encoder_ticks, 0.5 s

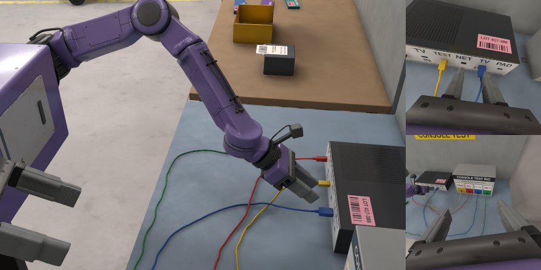R joints -16 69 -104 141 60 107 -17, 369 -348 1260, 85 17 -50, 26 -96 11, 94. L joints 115 9 34 81 47 36 94, 719 102 947, 78 -2 -63, -3 -100 0, 38. Torso joints 756. Base. Camera 590 -698 1647, -12 81 -57, 99 14 -1
1863,2830,864,3657,2733,3268,1859,94,3361,2148,2435,2965,2579,2462,3123,38,756,0,0,2048

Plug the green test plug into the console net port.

1863,2830,865,3657,2733,3269,1860,94,3486,2438,2356,3263,2304,2436,3202,62,756,0,0,2048
